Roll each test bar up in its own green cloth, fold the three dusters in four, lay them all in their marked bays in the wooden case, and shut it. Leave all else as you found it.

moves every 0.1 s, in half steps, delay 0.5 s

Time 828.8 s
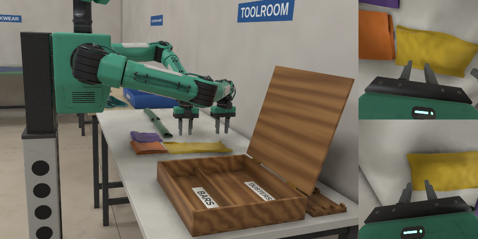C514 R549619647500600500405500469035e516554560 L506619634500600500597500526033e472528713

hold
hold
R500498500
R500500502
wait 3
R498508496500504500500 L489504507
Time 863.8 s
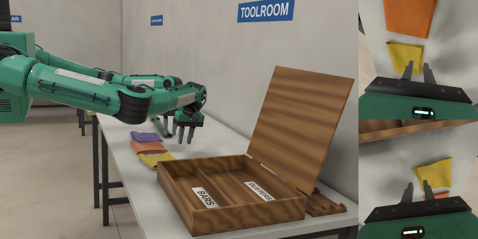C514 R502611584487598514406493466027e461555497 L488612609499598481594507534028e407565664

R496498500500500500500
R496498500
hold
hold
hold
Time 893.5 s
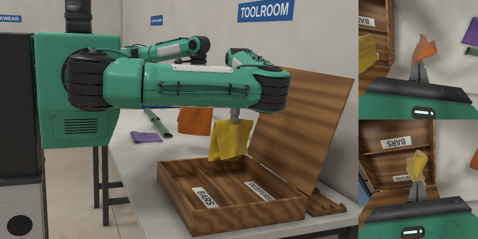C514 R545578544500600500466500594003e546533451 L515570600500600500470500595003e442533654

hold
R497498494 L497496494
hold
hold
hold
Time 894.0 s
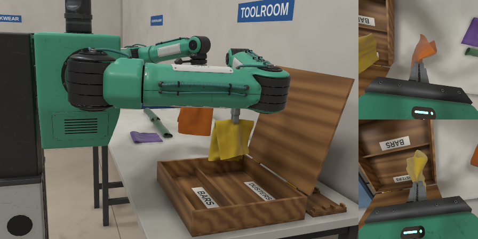C514 R545579544500600500469501595003e546533451 L515570600500600500470500595003e442533654

hold
hold
hold
hold
hold
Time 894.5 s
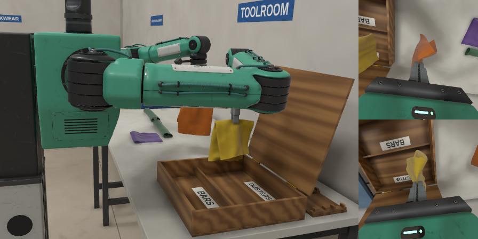C514 R545579544500600500469501595003e546533451 L515570599500600500470500595003e442533654

hold
hold
hold
hold
hold
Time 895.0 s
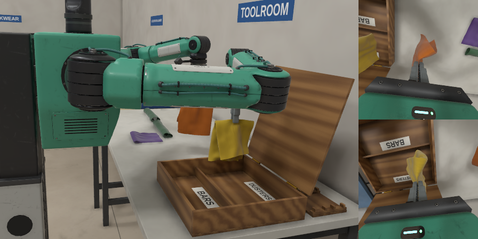C514 R545579544500600500469501595003e546533451 L515570599500600500470500595003e442533654

hold
hold
hold
hold
hold
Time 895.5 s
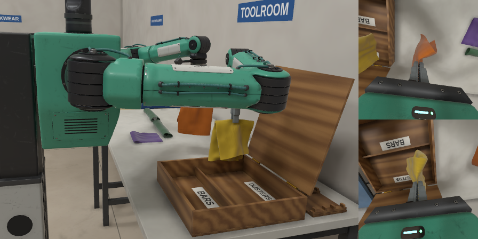C514 R545579544500600500469501595003e546533451 L515570599500600500470500595003e442533654

hold
hold
hold
R500510500502500500500e500504498
R500524504504500502500e500508500
R499536506504500502500e498522504
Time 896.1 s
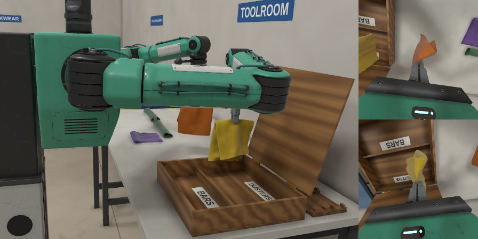C514 R545579544500600500469501595003e546533451 L515570599500600500470500595003e442533654

R499540506504500502500e498528502
R501540506506500501500
R500540504506500501500
R500536500506500501500
R499534494506500501500
R501530488508500501500
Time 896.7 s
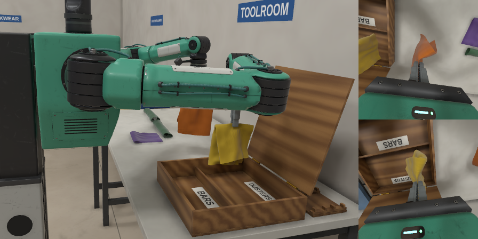C514 R545583545499600501469499595003e546536451 L515570599500600500470500595003e442533654

R502528482508502501500
R506522475508500503500
R509518467508500503500
R512514455510500503500
R515512444510500503500
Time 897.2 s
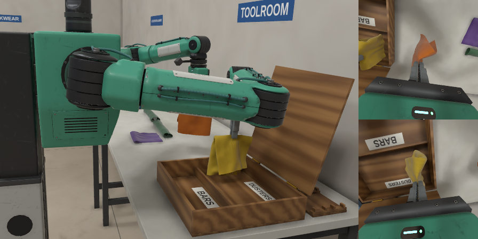C514 R546594546498600507469493595003e545543449 L515570599500600500470500595003e442533654

R517512442508500503500
R515514446506500501500e493508440
R512516451506500501500e491508447
R512516455e490510453
R510520459502500502500e491510463
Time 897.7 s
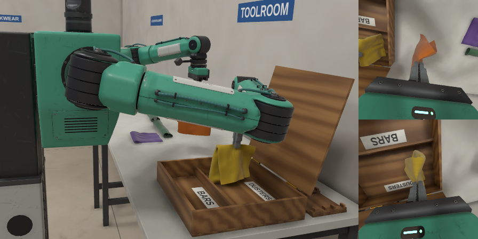C514 R548600539495599514470485594003e545548438 L515570599500600500470500595003e442533654

R511522461
R511522461502500500500
R511522461502500500500
R511522461
R511522463502500500500
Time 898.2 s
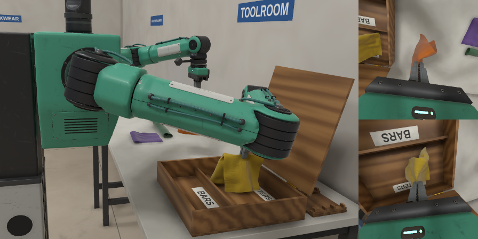C514 R552605525494598521470478593003e542551422 L515570599500600500470500595003e442533654

R509524463
R509524463498500500500
R511524463
R511524463498500498500
R509524463
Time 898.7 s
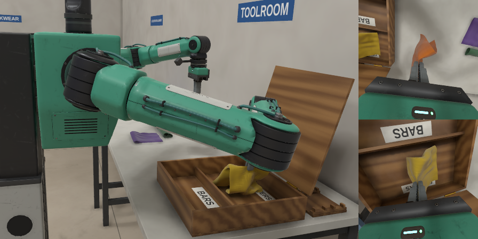C514 R556611515493597522470477593003e540554412 L515570599500600500470500595003e442533654

R509522465498500498500
R509522465e492498483
R509520467498500500500
R509518467496500500500
R509516465496500498500
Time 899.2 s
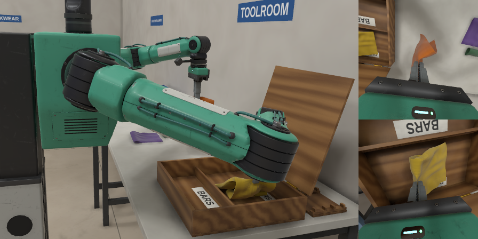C514 R559618506493597521470477593003e536556405 L515570599500600500470500595003e442533654

R509514465496502498500
R507512467
R506510473498500498500
R506508479
R501504488498500498500
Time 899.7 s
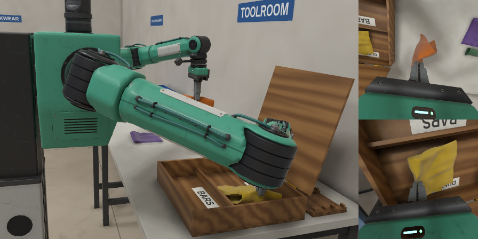C514 R561624497493598519470480593003e534557399 L515570599500600500470500595003e442533654

hold
hold
hold
hold
hold
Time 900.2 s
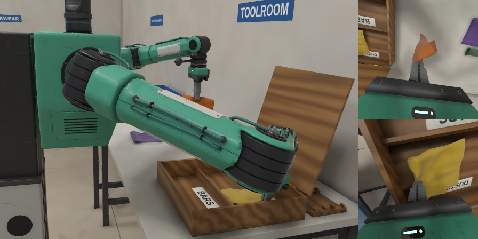C514 R564628489495598517470482594003e532557395 L515570599500600500470500595003e442533654

R500498502
hold
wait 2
R498502496504500502500
R497506494506500503500
R497510490508500503500
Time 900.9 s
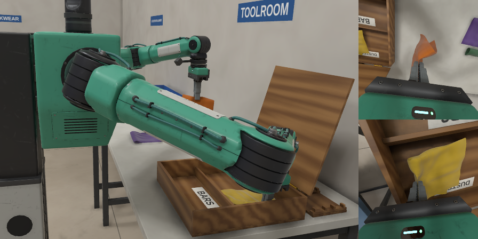C514 R564628489495599516470483594003e532557395 L515570599500600500470500595003e442533654

R499510490510500501500
R499510488508500501500
R497508488506500501500
R497506490504500502500
R499504490504500502500
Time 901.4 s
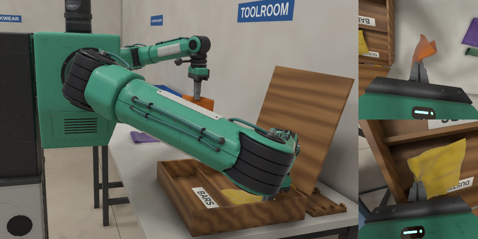C514 R564629489494598519470480593003e531557394 L515570599500600500470500595003e442533654

R499504492
hold
hold
hold
R498492504496500498500
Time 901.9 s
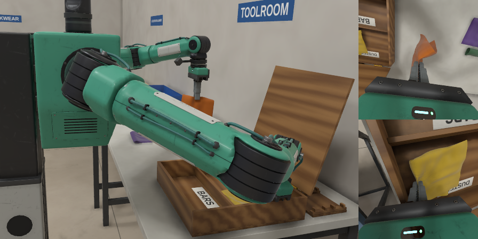C514 R564631486492596526471473592003e528559390 L515570599500600500470500595003e442533654

R499482510492500497500
R499474514490500497500
R499466516490500497500 L498498500
R495462514490500497500
R493458513490500497500e520474522
R493454511490500497500e520474524
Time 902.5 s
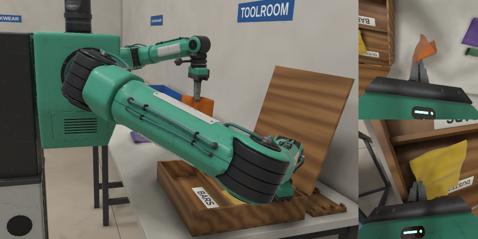C514 R564631486492596526471473592003e528559389 L515570599500600500470500595003e442533654

R495450510490500497500
R495448509490500497500
R496446504490500497500
R498444500490500497500
R498440498492500497500
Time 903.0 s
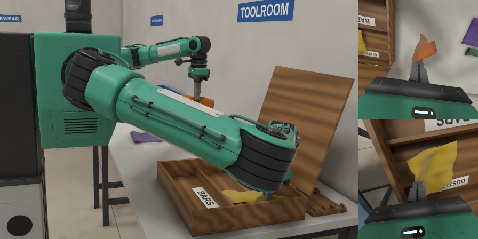C514 R564623490495598517470483594003e532555395 L515570599500600500470500595003e442533654

R498438496492500499500
R499438494492500499500
R499444494492500499500e509468511
R500456496494500499500
R500476498
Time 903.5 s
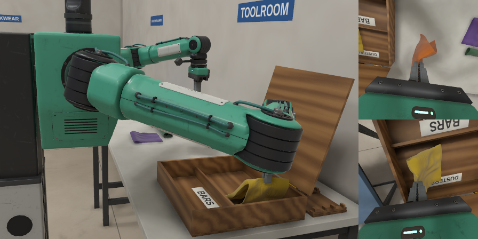C514 R563609491498600507470493595003e536548399 L515570599500600500470500595003e442533654

R498492498
hold
hold
hold
R496488500500492498500
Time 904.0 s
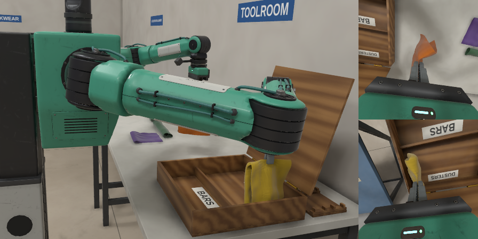C514 R564594490500600500470500595003e538540401 L515570599500600500470500595003e442533654

R494476501500482498500
R494468501500478500500
R492468501500474500500
R492470503500472500500
R492474503500472500500
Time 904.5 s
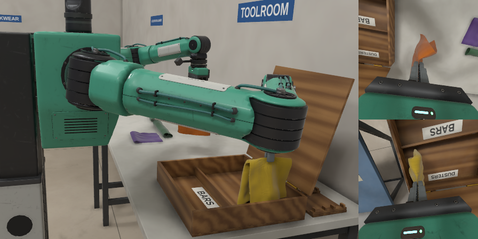C514 R564594490500600500470500595003e538540401 L515570599500600500470500595003e442533654

R492482501500470500500
R492488501500470500500
R492490501500468500500
R494490501500466500500
R494492501500464500500
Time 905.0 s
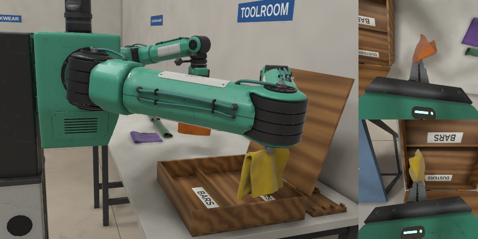C514 R562587491500600500450500587003e538537401 L515570599500600500470500595003e442533654

R492492501500464500500e503494506
R492494501500462500500e503492506
R492494501500462500500e503492506
R492494501500462500500
R492494501500462498500
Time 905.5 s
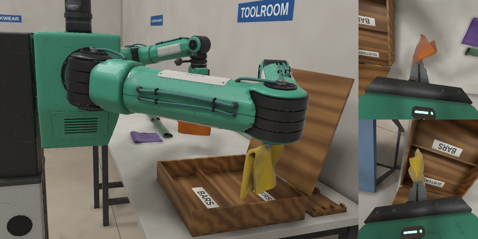C514 R561583492500600500427500569003e538536401 L515570599500600500470500595003e442533654

R494494501500464498500
R494494501500466500500
R494494501500468500500
R494496501500470500500
R494496501500474500500
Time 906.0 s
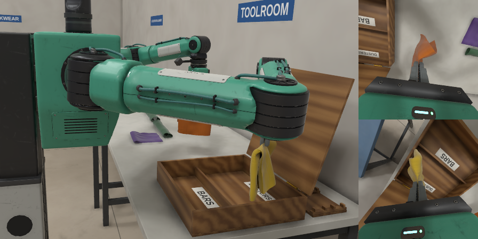C514 R559582492500600500408500540003e538534401 L515570599500600500470500595003e442533654

R494496501500476500500
R496496498500480500500
R496498498500486500500
R498498498500492500500
hold
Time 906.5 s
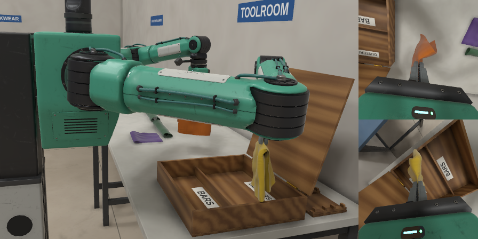C514 R558581493500600500400500509003e538534402 L515570599500600500470500595003e442533654

hold
hold
hold
hold
hold
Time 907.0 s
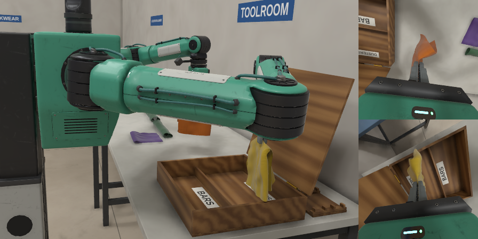C514 R558581493500600500400500493003e538535402 L515570599500600500470500595003e442533654

hold
hold
hold
R498500498500508498500
R500500498500516498500
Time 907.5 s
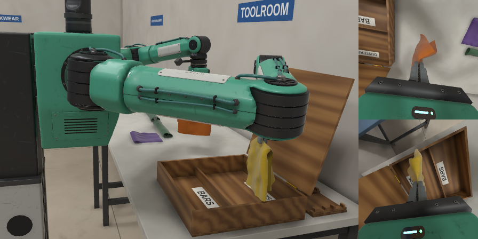C514 R558581493500600500400500493003e538534402 L515570599500600500470500595003e442533654

R502500498500522500500
R502500496500526500500
R502502496500528500500
R502502496500530500500e500498498
R504502496500534500500
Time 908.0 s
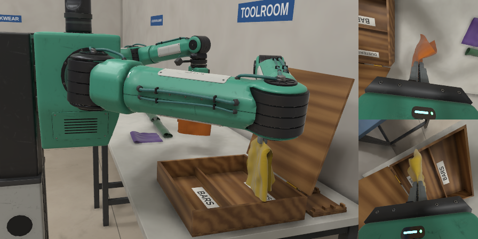C514 R558581493500600500400500497003e538535402 L515570599500600500470500595003e442533654

R504500496500536500500
R503502494502536500500
R503502494502536500500
R504502496500536500500
R504502496500538500500
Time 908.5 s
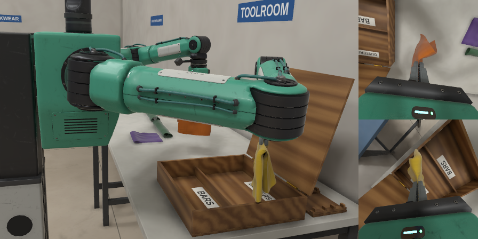C514 R559582492500600500403500523003e538535401 L515570599500600500470500595003e442533654

R504504496500538500500
R504504496500536500500e500500500
R504504496500536500500
R504504496500536500500
R504506498500534500500
